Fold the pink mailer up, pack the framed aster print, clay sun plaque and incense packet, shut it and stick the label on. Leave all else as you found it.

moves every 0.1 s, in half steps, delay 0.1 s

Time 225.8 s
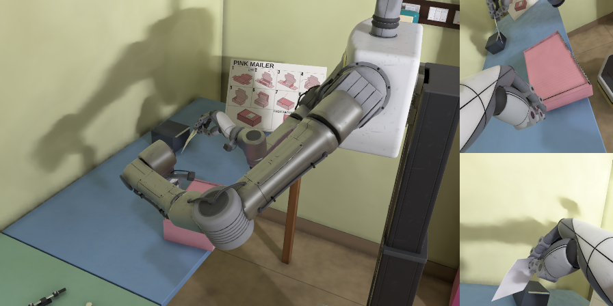C531 R477710643428555541473423557000t519550632i525557635m507553633r489546629e581694669 L463724546498599485490485402000t518456634i525445636m507446635r489444631e501660457

R518508401494506505500t496528485m499492496
R518508401494506505500t495524487i494476487m499493496e494536406
R517508404495504504500t494517492i495480490m499495498r500501501e499532403
R517510404495504504500t493517492e495524408
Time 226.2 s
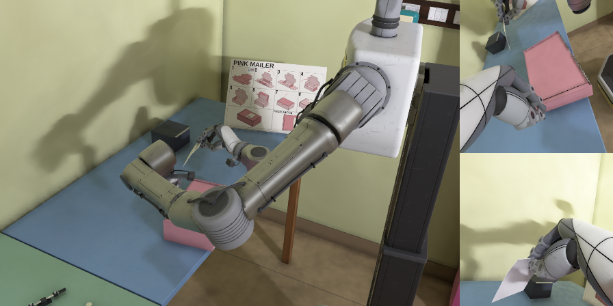C531 R481711621427554542480424562000t519550632i526557635m507553633r489547629e578702650 L463724546498599485490485402000t518456634i525445636m507446635r489444631e501660457

R517510404495504504500t493517492e487516411
R517510404495504504500t493518492m499495497r500499500e486510412
R517510404495504504500t493518491i494480490e479500417
R516510407494504505500t493518491e473494422
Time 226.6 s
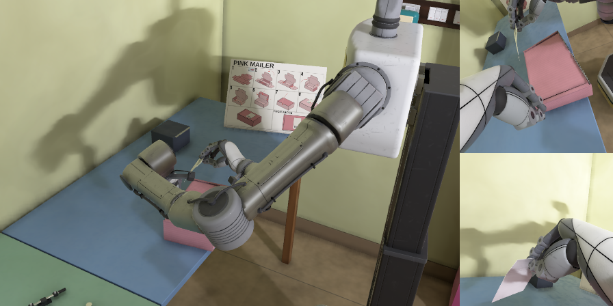C531 R484713599427553543484425565000t519549632i526556635m506552633r489548630e577706630 L463724546498599485490485402000t518456634i525445636m507446635r489444631e501660457

R511506438t494523489i494478489m500494497r500499499e478494448
Rt495527486i493476487m500493496r500499499e489496481
R503498501t496529485i493474486r500499499 Li500502499
Rt495528485i494473485r500499500
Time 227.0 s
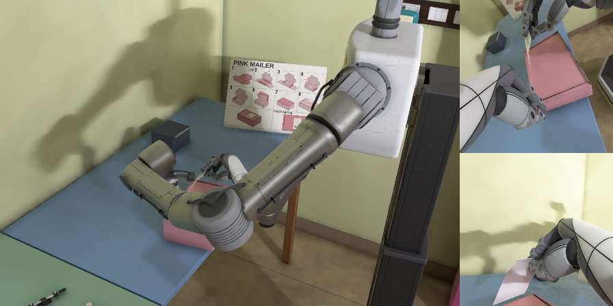C531 R486715585427552544488427567000t519550632i525557635m507552633r489546629e573705619 L463724546498599485490485402000t518456634i525445636m507446635r489444631e501660457

Rt494523488i494476487m499494497r500500501
Rt492518492i495479489m499496498r500501501
R503502501t493518492
R502510504496500502500t493518492
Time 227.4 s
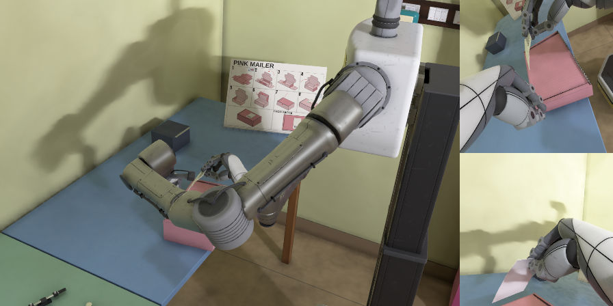C531 R486715586427552543487427567000t519550632i526556635m507552633r489546629e573705619 L463724546498599485490485402000t518455634i526445635m507446635r489444631e501660457

R502516508495502503500t493518491 Lt500497499i499503499
R502516508496502502500t493519491 Lt500497499
R503514505496500502500t493519491 Lt500497499
R502512504t493519491
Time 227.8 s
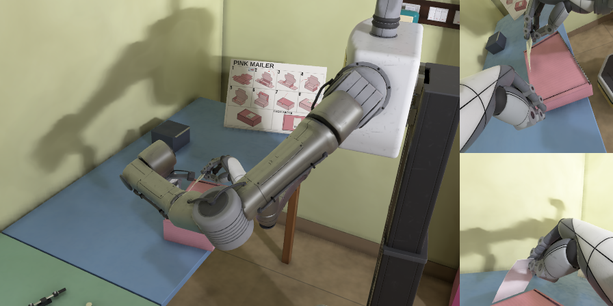C531 R486718587426553543489428569000t518549632i525557635m506552633r489547630e574706619 L463724546498599485490485402000t518455634i526445635m507446635r489444631e501660457

R502512504t493519491i495478489 Li499503499
R503512501t493519491e492498502
R506514499t493519491e490498502
R516516497t492519491e502500499
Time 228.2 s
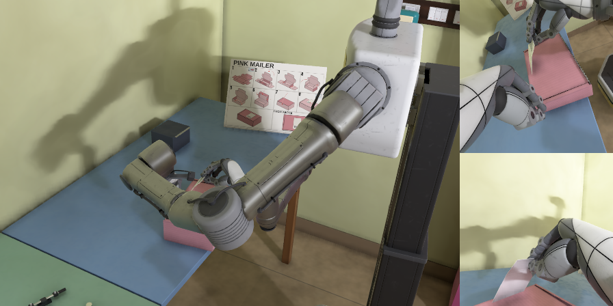C531 R486721587426553542489429570000t518549632i525557635m506552633r489547630e574706619 L463724546498599485490485402000t518455634i525445635m507446635r489444631e501660457

R524516495t492519491
R526516495t492519491
R523520494t492519491e503502497 L506500513
R520522495t492519491i495478488e501500497 L513506542
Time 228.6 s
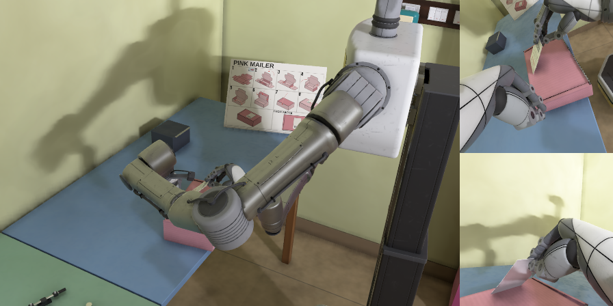C531 R489725586426553542489429570000t518549632i525556635m506552633r489547630e576706619 L463724546498599485490485402000t518455634i525445635m507446635r489444631e501660457

R516524497t493521490i494477487e506502493 L519510569
R516526497t493521490 L520510581
R514526498t493521490i494477488 L522510580
R513528499t493521489i494478488 L522510576
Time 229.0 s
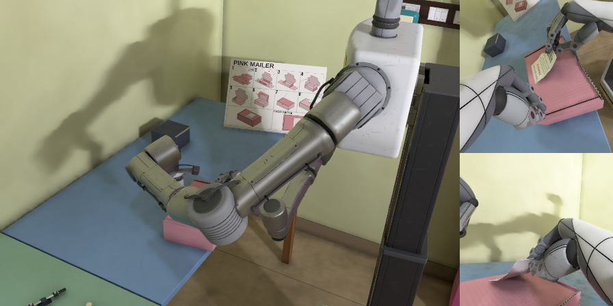C531 R493731585426553542489429570000t518549632i526556635m506552633r489547630e578707617 L466726558498599485490484402000t518455634i525445635m507446635r489444631e497664466

R510524498t493521489 L524512575t500498499
R506512499t493521489 L526514574
R503502501t493522489i494476486 L526516571
Rt493522490i495476487 L529520562
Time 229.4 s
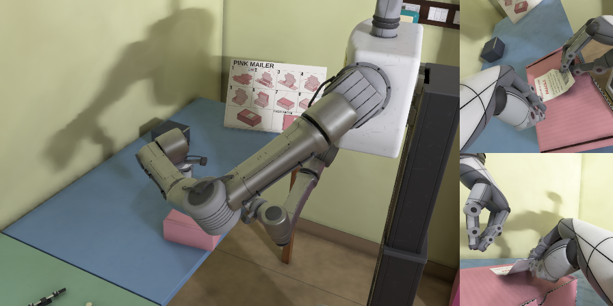C531 R494736584426553542489429570000t518549632i525556635m506552633r489547630e580707615 L470729575499599484490484402000t518456634i525445635m507446635r489444631e494668479

Rt493522489 L530522550t500497500
Rt493522489 L528522542
Rt493522489 L521516530
Rt493522489 L512506516t500497499
